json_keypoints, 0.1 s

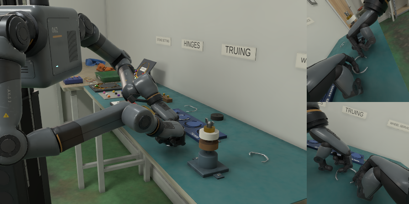R 487 4 11, 2 45 -89, 86 45 25, 0, tips 23 44 81, 23 46 123, 6 44 75, -13 40 67. L 454 81 0, 2 -1 -100, -89 46 -2, 6, tips 17 -31 108, 25 -64 110, 6 -44 75, -13 -40 67. Camera 583 -931 433, -16 95 -27, 99 17 -1
{"right": {"points": [484.2, -50.1, 118.5, 478.5, -0.9, 8.8, 495.7, 8.1, 13.7], "thumb": [23.2, 43.6, 80.7], "index": [23.4, 45.7, 123.3], "middle": [5.6, 43.8, 75.1], "ring": [-13.1, 40.0, 66.7]}, "left": {"points": [452.0, 82.6, 120.0, 442.1, 87.5, -0.2, 465.6, 75.3, 0.3], "thumb": [17.3, -31.0, 107.8], "index": [25.4, -63.7, 110.2], "middle": [5.6, -44.1, 74.6], "ring": [-13.1, -40.3, 66.8]}}

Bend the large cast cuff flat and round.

{"right": {"points": [486.0, -49.0, 102.9, 478.6, -2.2, -7.8, 495.8, 6.9, -3.3], "thumb": [23.5, 44.0, 79.9], "index": [23.4, 51.8, 125.3], "middle": [5.6, 43.8, 75.0], "ring": [-13.0, 40.5, 66.3]}, "left": {"points": [454.0, 86.1, 114.0, 445.6, 90.5, -6.0, 463.5, 81.5, -5.9], "thumb": [17.5, -31.3, 107.7], "index": [24.6, -53.7, 106.5], "middle": [5.6, -44.1, 74.7], "ring": [-13.1, -40.3, 66.9]}}
